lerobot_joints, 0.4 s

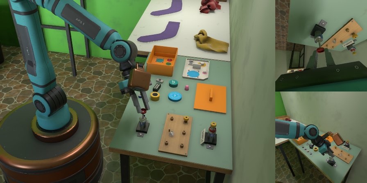R joints 22 -8 119 -30 36 46, 607 -296 101, 41 -48 -78, 76 65 0, 24. Camera 734 -1123 804, -14 79 -60, 98 18 0
{"j1.pos": 22.4, "j2.pos": -7.8, "j3.pos": 119.3, "j4.pos": -29.5, "j5.pos": 36.3, "j6.pos": 46.4, "grip.pos": 22}

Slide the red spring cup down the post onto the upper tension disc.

{"j1.pos": 22.5, "j2.pos": -7.1, "j3.pos": 121.1, "j4.pos": -31.3, "j5.pos": 34.1, "j6.pos": 48.5, "grip.pos": 19}
